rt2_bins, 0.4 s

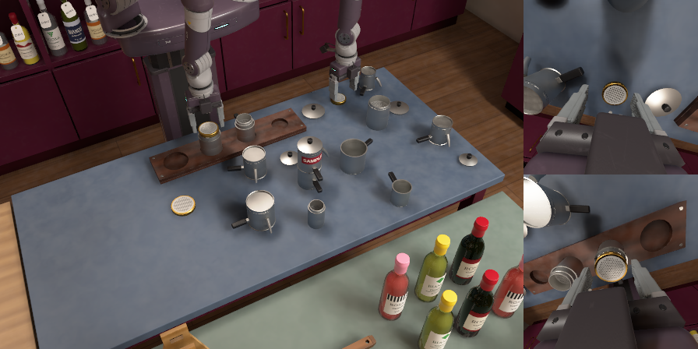R 294 -59 940, 1 0 -100, -17 -98 0, 73. L 270 436 861, 0 0 -100, 17 -99 0, 78. Base. Camera 1461 -380 1972, -63 26 -73, 43 90 -5

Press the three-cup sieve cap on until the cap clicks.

0 128 128 126 128 128 128 170 128 128 128 128 128 128 43 128 128 128
